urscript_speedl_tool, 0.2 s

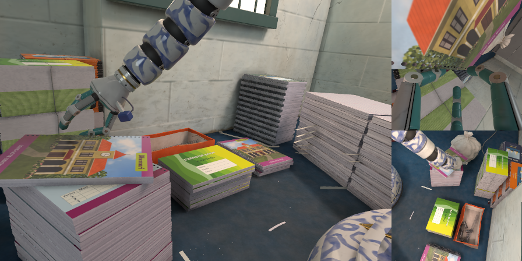R -265 205 560, -71 68 -19, -65 -73 -19, 47, tips 0 -32 147, 27 16 147, -28 16 147. Camera 480, 3 33 94, 100 -9 0

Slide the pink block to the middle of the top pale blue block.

speedl(in_tool([0.032, -0.003, -0.002, 0.00, 0.00, 0.00]), a=5)
rq_move(170)
set_thumb([0.000, 0.000, 0.000])
set_index([0.000, 0.000, 0.000])
set_middle([0.000, 0.000, 0.000])
